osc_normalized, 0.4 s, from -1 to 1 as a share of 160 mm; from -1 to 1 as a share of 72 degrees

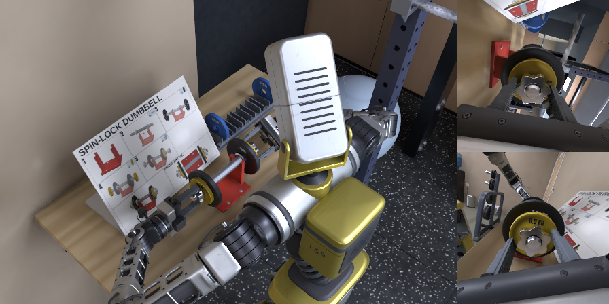R 344 -155 95, -3 100 0, 86 3 52, 64. L 338 99 95, 3 -100 0, 0 0 100, 56. Base. Camera -318 631 1228, 47 -48 -75, -71 -70 0

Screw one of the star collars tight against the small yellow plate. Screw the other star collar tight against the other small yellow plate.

[0.000, 0.009, 0.000, -0.023, 0.711, 0.004, 0.15, 0.000, -0.005, -0.001, 0.021, -0.711, -0.002, 0.16, 0.000, 0.000, 0.000]
